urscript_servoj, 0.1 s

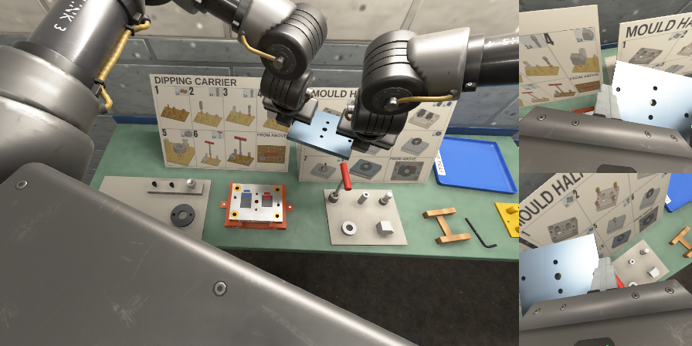R joints 106 -2 -116 101 -70 -18 14, 565 -29 259, 49 -4 -87, -2 -100 4, 0. L joints 103 18 -114 113 -71 -25 4, 565 145 259, 49 3 -87, 0 -100 -4, 0. Torso joints 910. Base. Head 25 58. Camera 116 30 730, 48 22 -85, 42 -91 0
servoj([1.8425, -0.0322, -2.0315, 1.7673, -1.2157, -0.3159, 0.2363]) # right
rq_move(255) # right
servoj([1.8014, 0.3073, -1.9857, 1.9799, -1.2458, -0.4439, 0.0766]) # left
rq_move(255) # left
set_torso([0.910])
set_base([0.000, 0.000, 0.0000])
set_head([0.4321, 1.0174])

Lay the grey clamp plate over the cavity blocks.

servoj([1.8475, -0.0296, -2.0144, 1.7844, -1.1984, -0.3296, 0.2500]) # right
servoj([1.8055, 0.3047, -1.9688, 1.9970, -1.2280, -0.4507, 0.0864]) # left
set_base([0.000, 0.000, 0.1091])
set_head([0.4300, 1.0167])
